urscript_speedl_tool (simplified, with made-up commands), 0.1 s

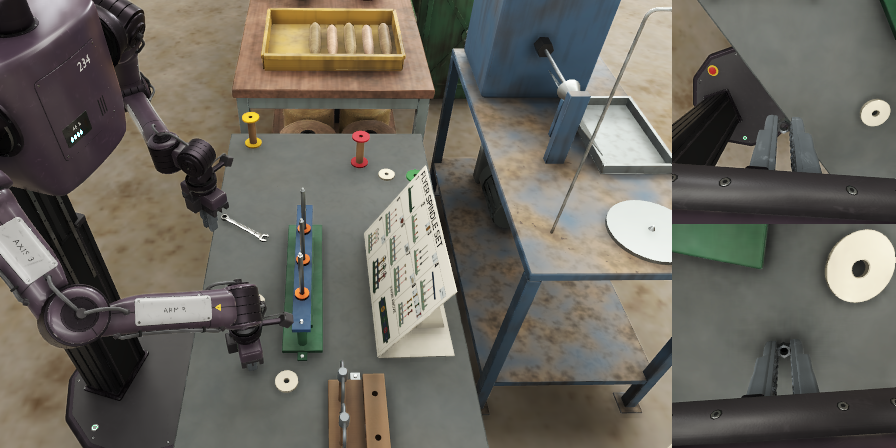R -172 1111 642, 0 100 0, 29 0 -96, 11. L -293 972 941, 0 100 0, 78 0 -62, 11. Base. Camera 1124, 1 72 70, 100 -2 0

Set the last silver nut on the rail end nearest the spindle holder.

right: speedl(in_tool([0.001, 0.003, -0.040, 0.00, 0.00, 0.00]), a=5)
right: rq_move(255)
left: speedl(in_tool([0.000, 0.000, 0.000, 0.00, 0.00, 0.00]), a=5)
left: rq_move(254)
set_base([0.000, 0.000, 0.00])
